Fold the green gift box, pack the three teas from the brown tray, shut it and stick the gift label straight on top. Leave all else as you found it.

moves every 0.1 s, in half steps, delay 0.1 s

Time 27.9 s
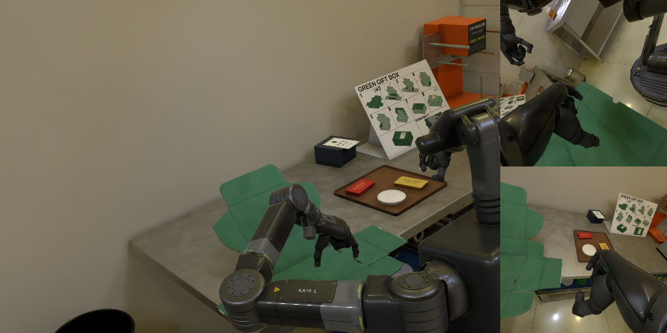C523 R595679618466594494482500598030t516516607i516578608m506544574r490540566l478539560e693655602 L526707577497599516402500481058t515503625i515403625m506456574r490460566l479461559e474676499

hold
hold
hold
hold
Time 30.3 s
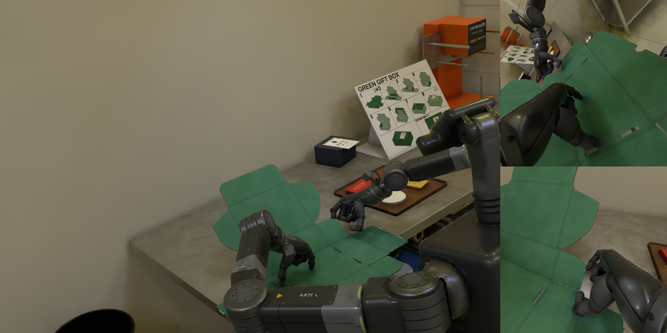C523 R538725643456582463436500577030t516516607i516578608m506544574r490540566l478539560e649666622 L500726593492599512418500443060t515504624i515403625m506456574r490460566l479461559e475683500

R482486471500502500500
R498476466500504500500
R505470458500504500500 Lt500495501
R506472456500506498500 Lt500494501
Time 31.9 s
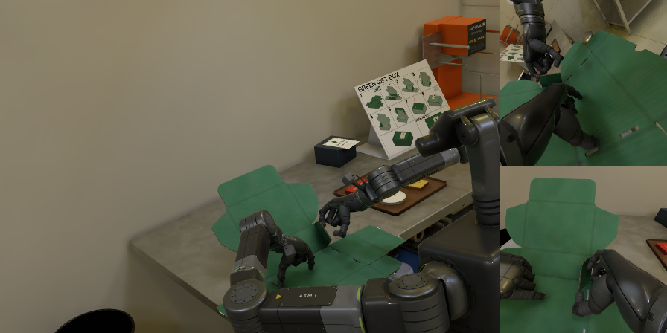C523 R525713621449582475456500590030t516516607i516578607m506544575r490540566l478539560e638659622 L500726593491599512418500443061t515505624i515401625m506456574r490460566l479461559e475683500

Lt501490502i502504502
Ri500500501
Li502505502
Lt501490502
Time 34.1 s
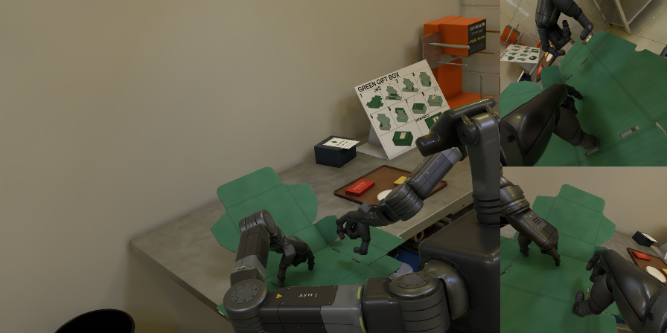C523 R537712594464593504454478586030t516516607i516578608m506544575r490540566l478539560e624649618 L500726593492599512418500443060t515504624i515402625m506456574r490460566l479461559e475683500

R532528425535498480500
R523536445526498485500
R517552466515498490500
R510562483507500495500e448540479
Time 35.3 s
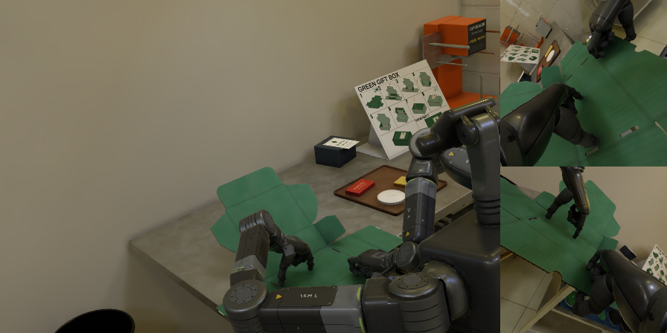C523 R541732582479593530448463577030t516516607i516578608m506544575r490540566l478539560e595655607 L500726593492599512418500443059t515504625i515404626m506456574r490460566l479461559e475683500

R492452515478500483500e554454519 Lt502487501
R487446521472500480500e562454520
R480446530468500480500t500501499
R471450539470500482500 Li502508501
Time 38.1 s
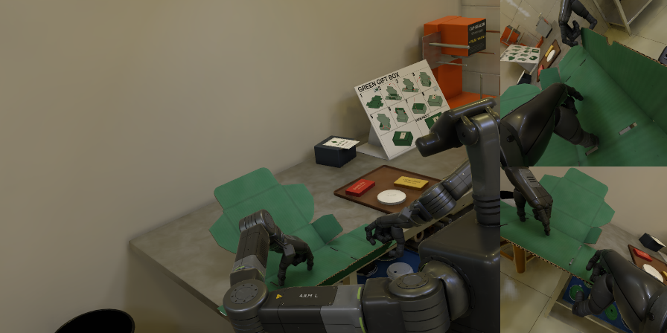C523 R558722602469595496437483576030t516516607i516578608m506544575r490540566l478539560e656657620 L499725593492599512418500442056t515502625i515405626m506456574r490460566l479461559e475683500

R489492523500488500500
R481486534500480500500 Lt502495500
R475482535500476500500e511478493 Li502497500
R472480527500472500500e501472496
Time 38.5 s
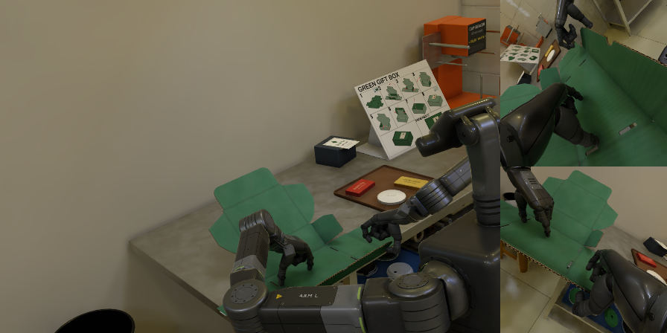C523 R556721606470595494431483571030t516516607i516578608m506544575r490540566l478539560e658656619 L499725593492599512418500443056t515502625i515405626m506456574r490460566l479461559e475683500

R469478518500470500500e495472495 Lt502496501i502497500
R468480510500470500500e484470496 Li502497500e502504500
R465478504500470502500e476472497
R462480497500470502500e470478498 Lt502496501i501497499
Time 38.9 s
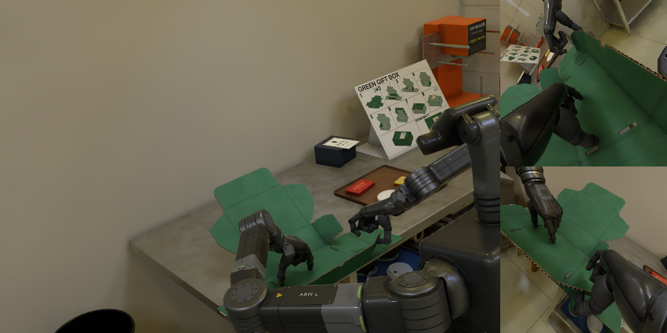C523 R550717610472595488418483554031t516515607i516578608m506544575r490540566l478539560e657650618 L499725593492599512418500443057t515503624i516404626m506456574r490460566l479461559e475682500

R461482493500470500500e466482500
R461488487500470500500e464490501
R460486481500470500500e463498503
R463490477500470500500e466520510 Lt503496501
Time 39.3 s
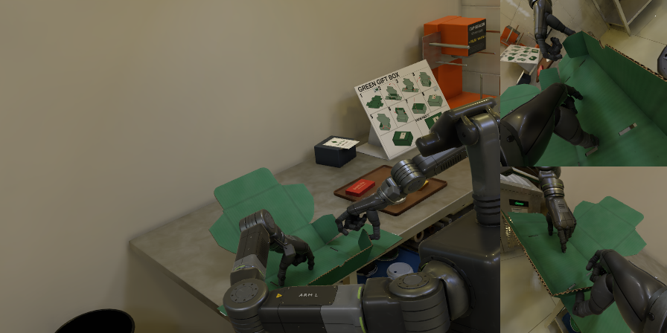C523 R542714609475595482408483535031t516515607i516578608m506544575r490540566l478539560e650646618 L500726593492599512418500443058t514503624i515403625m506456574r490460566l479461559e475683500

R465494471500470500500e470534512
R470500468500470500500e472532511
R474506464500470500500
R476502465500470502500
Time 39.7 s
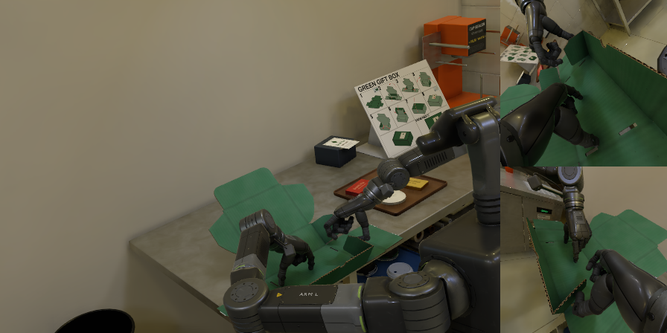C523 R535713603480595477402483514030t516515607i516578608m506544575r490540566l478539560e643651620 L500726593492599512418500443058t514503625i515403625m506456574r490460566l479461559e475682500

R482506467500474502500 Li500499500
R498494484500482500500 Lt503497500
R521474509
R543464530502502500500
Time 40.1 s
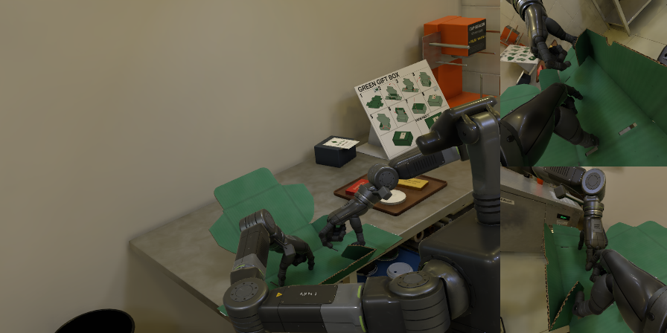C523 R532714597484595473402483497030t516516607i516578608m506544575r490540566l478539560e639658621 L500726593492599512418500443058t515503625i515403625m506456574r490460566l479461559e475682500

R552468535504506502500
R559482540507514505500e572486491 Li501500500
R563504542513524510500e583478484 Lt504497501
R567520541517532512500e581480480 Lt504497501
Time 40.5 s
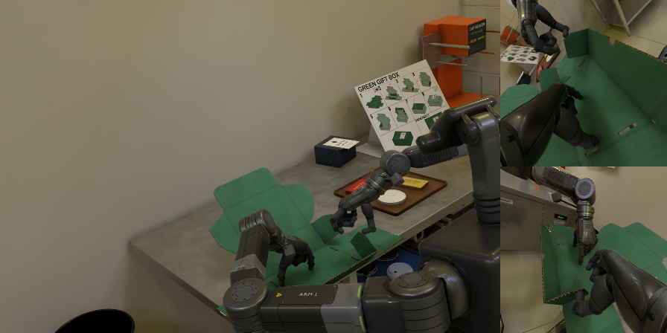C523 R542708605481596477402481500030t516516607i516578608m506544575r490540566l478539560e651657620 L500726593492599512418500443059t514503624i515403625m506456574r490460566l479461559e475682500

R564526536517534512500e579496480
R561528530515532510500e575530481 Lt504497501e502512500
R560530532517532512500e581568480
R569532541520538515500e588586471
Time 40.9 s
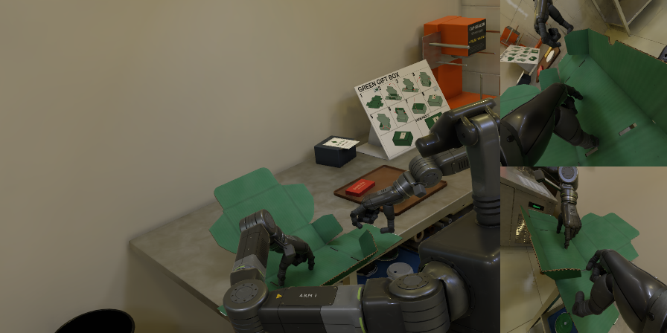C523 R555713613470595494406472519030t516516607i516578608m506544575r490540566l478539560e668657616 L500726594492599512418500443059t514503624i515403625m506456574r490460566l479461559e475683500

R569536543520538515500 Lt504497501i500500501
R556536535517532512500
R537540525513522508500
R518550514508512503500
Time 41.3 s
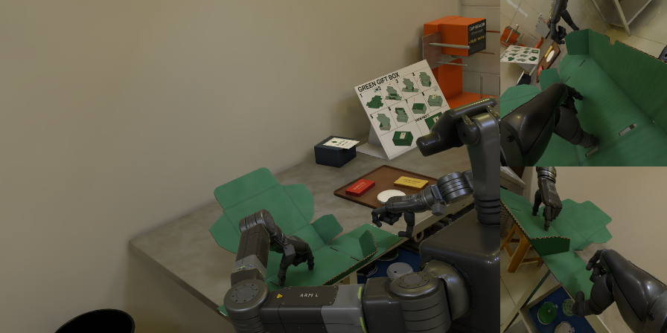C523 R568720622461591515417459538030t516516607i516578608m506544575r490540566l478539560e684672610 L500726593492599512418500443058t514503625i515404626m506456574r490460566l479461559e475683500

R505554509504506501500 Li501499499
R495542509
R488526515 Lt505497500
R481510522
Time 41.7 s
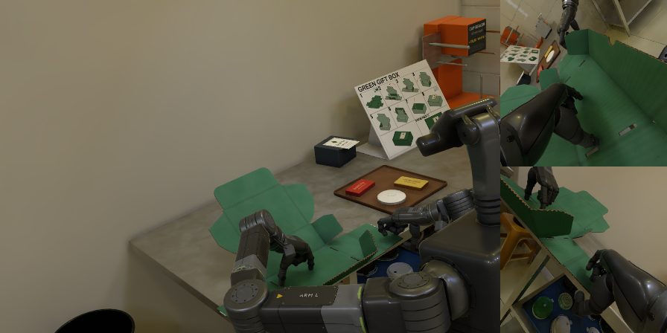C523 R571730625461590520420456541030t516516607i516578608m506544575r490540566l478539560e685677609 L500726594492599512418500443059t515504625i515403626m506456574r490460566l479461559e475683500

R479500523
R481490522 Lt505497501
R486488516
hold
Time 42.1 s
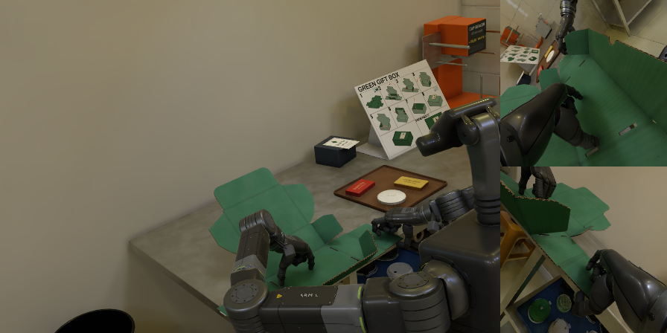C523 R567731630461590520420456541030t516516607i516578608m506544575r490540566l478539560e681678612 L500726594492599512418500443059t515504624i515403625m506456574r490460566l479461559e475683500

Lt505496501
hold
hold
R500482498498500502500
R498468498498498502500e504478499
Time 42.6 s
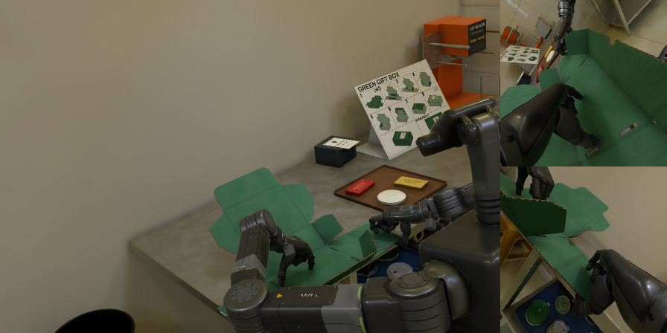C523 R566730631461590520420456541030t516516607i516578608m506544575r490540566l478539560e680677612 L500726594492599512418500443059t515504624i515403625m506456574r490460566l479461559e475683500

R496460498496496503500
R496460498492496503500t500497503i499502503
R495460495489494505500
R491456495487492506500t498496504i499502503
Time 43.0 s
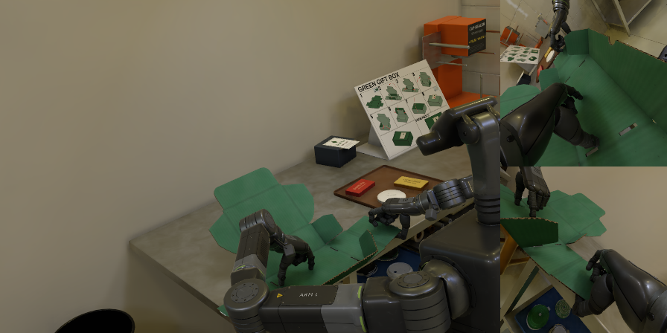C523 R566723630459590516420456541031t516515608i516579608m506544575r490540566l478539560e681673612 L500726594492599512418500443059t515503624i515403625m506456574r490460566l479461559e475683500

R487444490481490510500t498494508i500505507 Li500500501
R481434488474486511500t498495507i500504506
R475434489476486511500
R471438490478488511500t499500502 Li500500499
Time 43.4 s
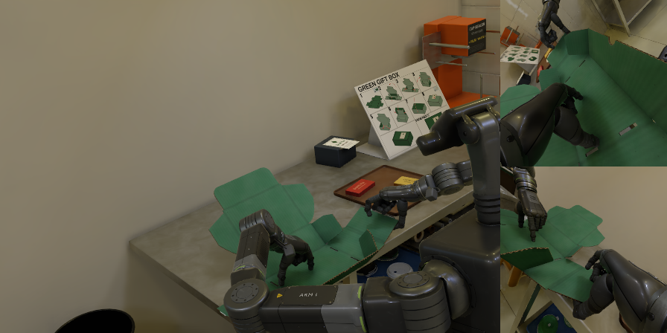C523 R563712628453588501420457541042t514507616i515584616m506544575r490540566l478539560e682667611 L500726594492599512418500443058t515503624i515403626m506456574r490460566l479461559e475683500

R463440491481490510500t499499505i500504507
R455438492487494506500t501501505
R445442489491496505500t502504503e452464514
R437448486494498503500t503506501
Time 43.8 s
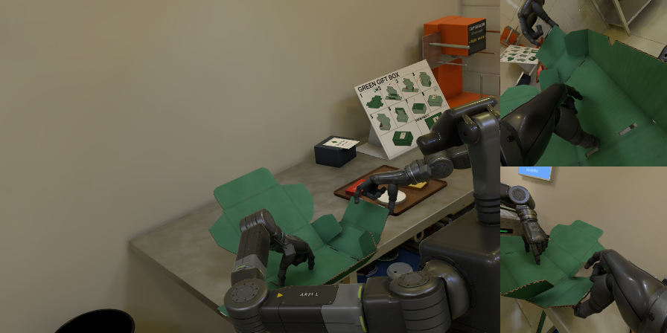C523 R555699626447584486420456541048t512504621i515589623m506544575r490540566l478539560e676658613 L500726594492599512418500443059t515504624i515403625m506456574r490460566l479461559e475683500

R431456485496498501500t503504500
R430466481t503501500
R436476482498500502500t501500500
R448484483498500502500t499500500
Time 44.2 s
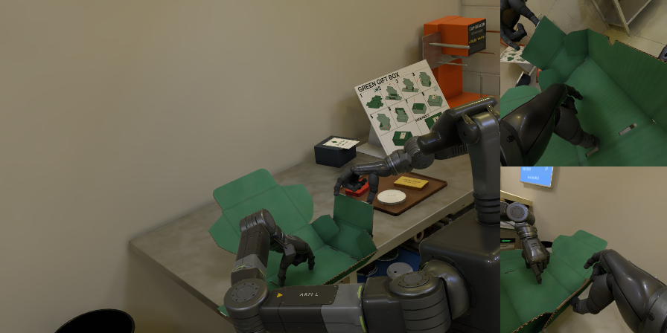C523 R542690623446582482420456541044t515507622i515589624m506544575r490540566l478539560e664651617 L500726594492599512418500443059t515504624i515403625m506456574r490460566l479461559e475683500

R467490490
Rt499500499
Li501500501
R500500500
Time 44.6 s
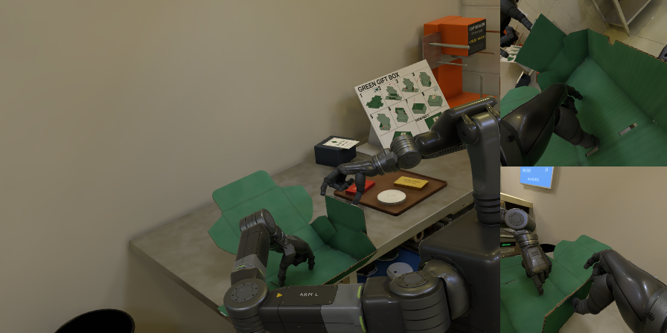C523 R534688621446582481420456541044t513507622i515589624m506544575r490540566l478539560e657650618 L500726594492599512418500443059t515504624i515403625m506456574r490460566l479461559e475683500

Rt501501500
Rt502502500
Li501500500
R500502500496510503500t500502499
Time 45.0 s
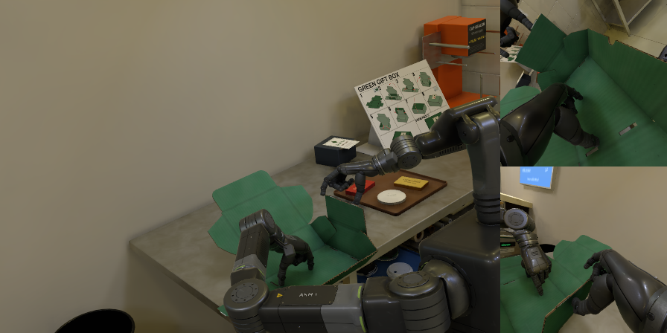C523 R534688621446582481420456541044t513507621i515589624m506544575r490540566l478539560e657650618 L500726594492599512418500443058t515503624i515403626m506456574r490460566l479461559e475683500

R501502504491522507500t499502499
R503504508491530509500t500501500i500501500
R502506514488542513500t501502500 Lt505496501
R502508516484550516500
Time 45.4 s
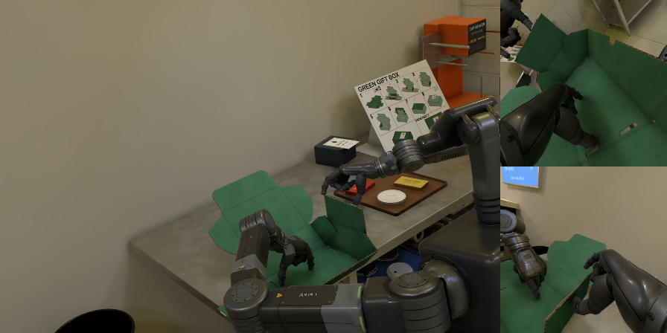C523 R534689622441579485428456553042t512509621i515589624m506544575r490540566l478539560e659657619 L500726594492599512418500443059t515503624i515403626m506456574r490460566l479461559e475683500

R500510518478546515500t502501500 Li501501499
R495516520470532510500t502500501
R487532523455516502500
R482546528442502499500t501499501
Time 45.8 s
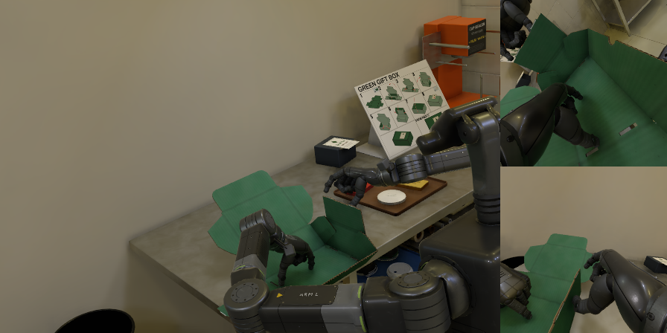C523 R534691627430571493452461578041t514510621i515589624m506544575r490540566l478539560e658669621 L500726594491599512418500443059t515504624i515403625m506456574r490460566l479461559e475683500

R483552526438496498500 Lt505496501
R483548526440496498500t501498501i500501502 Li501501501
R483544526448498497500t500497503e473492505
R483538522456498494500i500501501
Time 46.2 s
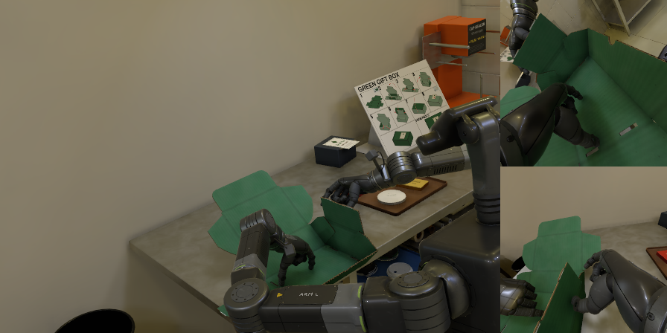C523 R531701631431563463451498587043t514509622i515590624m506544575r490540566l478539560e654670621 L500726594491599512418500443059t515504625i515403625m506456574r490460566l479461559e475683500

R486534518461500491500t502496502i500501500 Li501501501
R484534518463502489500t504497501
R484534518465504489500t504496500i500503500
R484534516465502489500t502499500i500501500 Lt505497500
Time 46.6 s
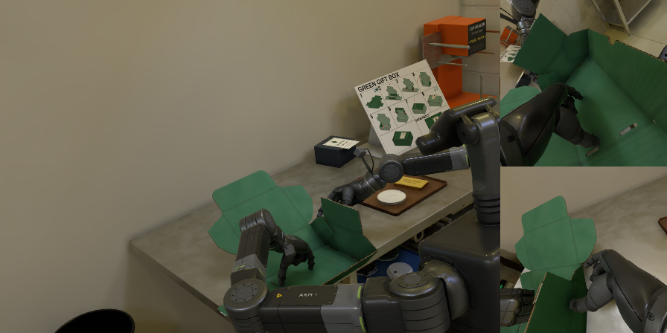C523 R528708635434553447451524584049t514504625i515591625m506544575r490540566l478539560e647672622 L500726594492599512418500443059t515503625i515403625m506456574r490460566l479461559e475683500

R484530514469500492500t501497500i500503500
R485526510474496495500
R487516504484490500500t500499500
R490506499491484507500t500501500
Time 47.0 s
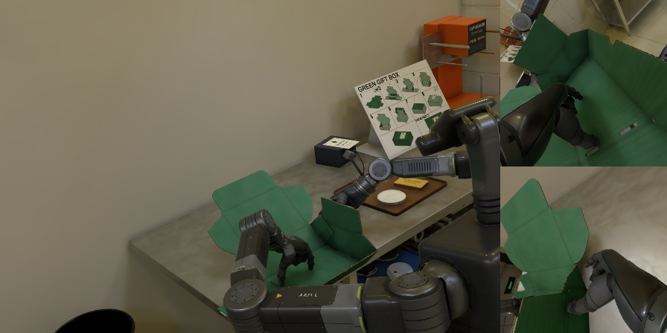C523 R525715639438542434453547574057t516497624i515595625m506544575r490540566l478539560e640679622 L500726594492599512418500443059t515504624i515403626m506456574r490460566l479461559e475683500

R491500495495482509500
R491500493497484510500t500502500
R491500493497484508500 Lt504496501
R491500493497482508500
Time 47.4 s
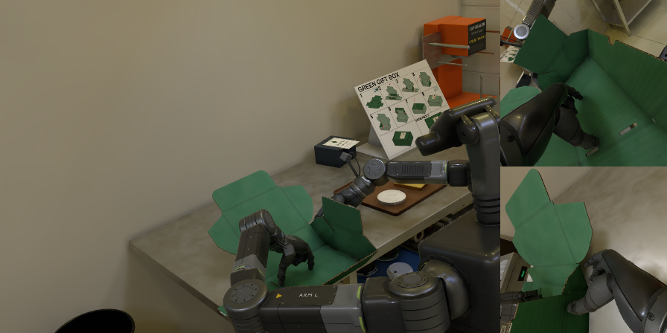C523 R523716638444535425442548565057t516497624i515595625m506544575r490540566l478539560e634685621 L500726594492599512418500443059t515504624i515403626m506456574r490460566l479461559e475683500

R491500495497482510500
R491500495497482510500 Li500501500
R495500495 Lt504495501
R497500496500496502500t499501501
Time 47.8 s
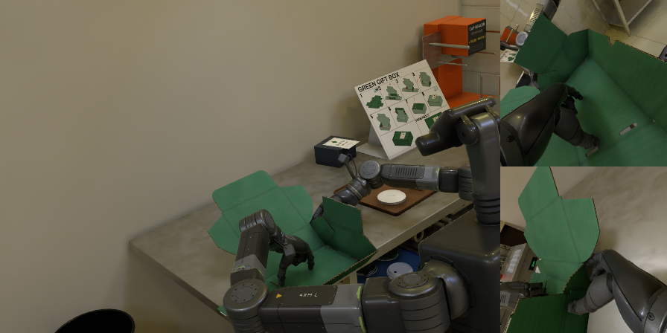C523 R522716637453529417431546555056t515498624i515595625m506544575r490540566l478539560e627689620 L500726594492599512418500443059t515504624i515403626m506456574r490460566l479461559e475683500

Rt500501501
hold
R500498498t500501500 Lt505494501i501502500
R503494492503502504500
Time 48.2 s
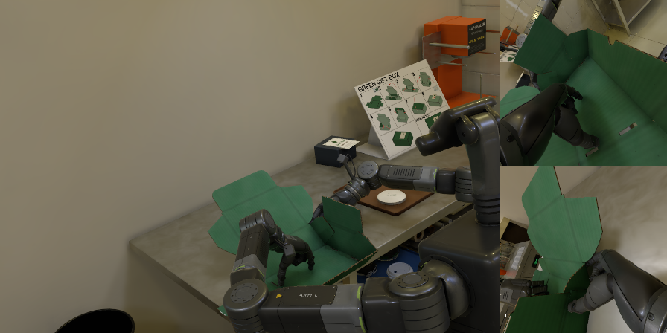C523 R521716636454529416429545554056t515498625i515595625m506544575r490540566l478539560e626689619 L500726594492599512418500443059t515504624i515403625m506456574r490460566l479461559e475683500

R508488487509504509500 Lt505494502
R514484482508506513500e550502506 Lt505493502i501502501
R517480478506506515500
R517480476500504512500 Li501502501
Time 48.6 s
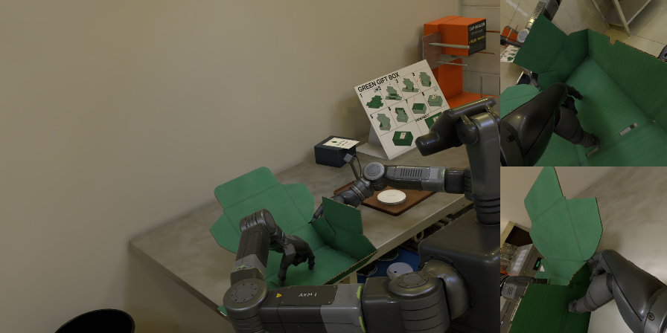C523 R523714634450529418428538558055t514500625i515596625m506544575r490540566l478539560e633690620 L500726594491599512418500443059t515503625i515403625m506456574r490460566l479461559e475683500

R515480476495504507500t501499499
R515480480490504503500
R515482480484504498500i501498501 Lt504494501
R510484483481502493500t501499500i501497501
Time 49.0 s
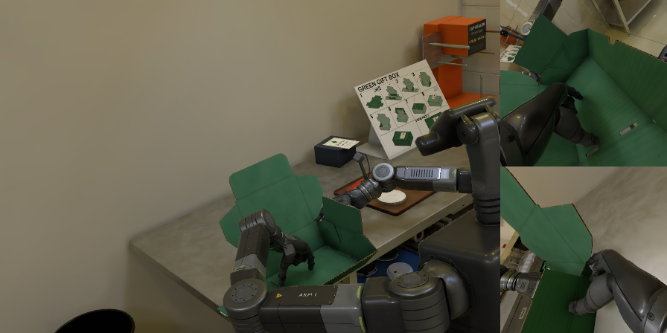C523 R526710630447524419427536559056t514499624i514597625m506544575r490540566l478539560e641690620 L500726594491599512418500443058t515503625i515403625m506456574r490460566l479461559e475683500

R508486487481502491500i501496501
R506488489483502490500i501496501
R507490489483502490500t502499501i501495501 Lt504495501
R503490490485506488500 Lt504495500
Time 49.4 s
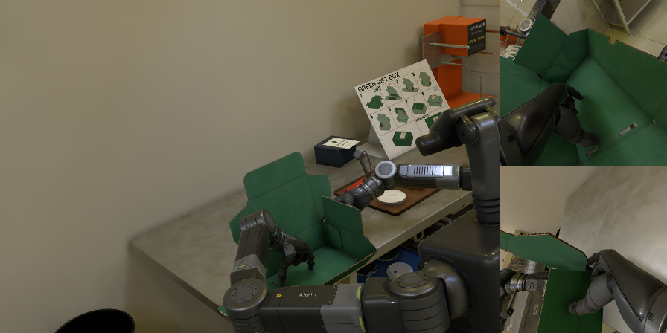C523 R529707627446515417432549554057t514498624i515597625m506544575r490540566l478539560e643689621 L500726594492599512418500443058t515503625i515403625m506456574r490460566l479461559e475683500

R497490494488512486500t502500500 Li500503500
R495490495490514483500t501504501i500495501m500500499r500500499
R495492495490516483500t501513501i500487501m500500497r500500498l500500498 Lt504495501i500503501
R493492491498518484500t501522501i500479501r500500497l501500497e505460505
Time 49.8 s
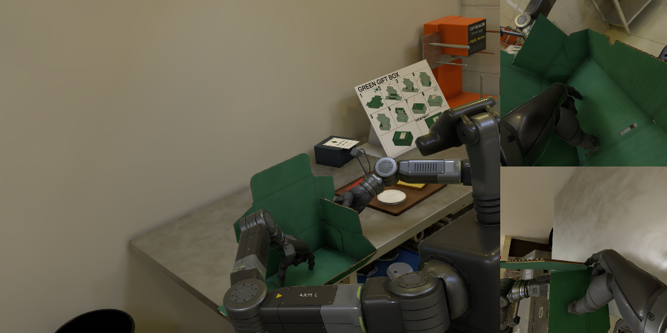C523 R528706627442514420440559554057t515498625i516596626m506544574r490540566l478539560e644685621 L500726594492599512418500443059t515504624i515403625m506456574r490460566l479461559e475683500

R493494489506518487500t501522500i500478501m500500497r500500497e507454505
R494496487515516490500t501513499i500486500m500500497r500500497l501501497
R494500483521514493500t501503499i500493499m500500497r500500497
R494502481525512495500t500498499i500497499m500500497r500500497l500500498
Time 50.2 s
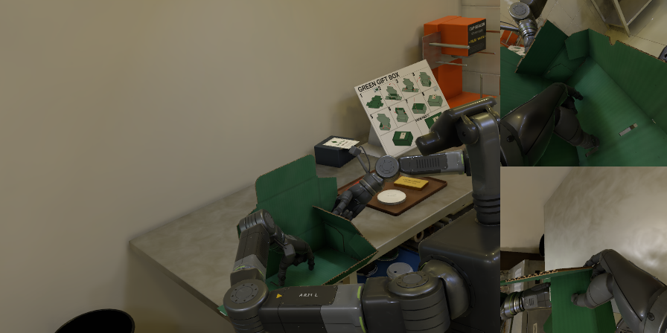C523 R527705626433523430455562564035t515514625i516585627m506544570r491540562l479540556e646676622 L500726594492599512418500443059t515504624i515404626m506456574r490460566l479461559e475683500

R496504483525510497500t500495500i500500499m500500497r500500497l500500498 Li500502500
R496504483527510497500t499493500i500502500m500500497
R496506483527508497500i499500500r499501499l500501499 Lt505494501
R496508483527508497500i499500500m500500501r499502500l500500501
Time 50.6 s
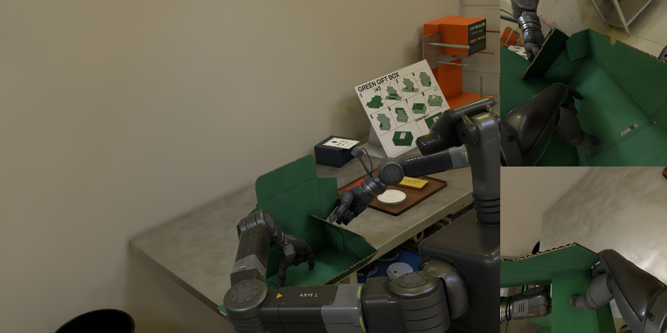C523 R526706624428536441461550577041t517509625i516587626m506544566r491540559l479540553e648668622 L500726594492599512417500443059t515504624i515403625m506456574r490460566l479461559e475683500

R496510485527508497500t498498500i499500500m500500502r500501502l500500502
R496510485526506499500t497498500i500501500m500500503
R496510487524506499500m500500503r500500503l500499502 Lt505494501
R495506489516504498500t496498499m500500503 Li499503500
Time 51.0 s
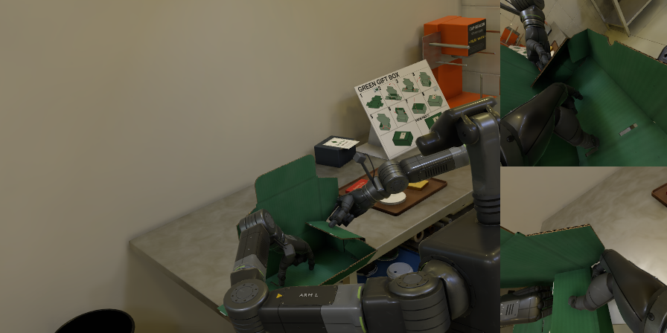C523 R526707623425546452466536587044t519507625i515589626m506544568r490541561l478540555e647662622 L500726594492599512417500444059t515504624i516403625m506456574r490460566l479461559e475683500

Rr500500502l501500502
Rm500500502
Rt495498500r500500501 Lt505493502
Rl500500501 L499516496
Rr500499501 L497496492500498500500
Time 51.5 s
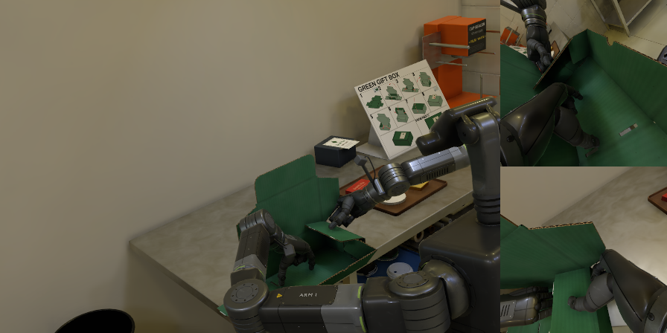C523 R526708623425548455467533589045t520506624i515589626m506544572r490541563l479540557e647663622 L500726594492599512417500444059t515504624i515403625m506456574r490460566l479461559e475683500

L496468483500496498500t505494501i499501501
Rm500500501 L502442482507484495500t504501500i500494500
L512430481511470493500t498510498i500490498
L523430481515456492500t496512498i501493498e483470445
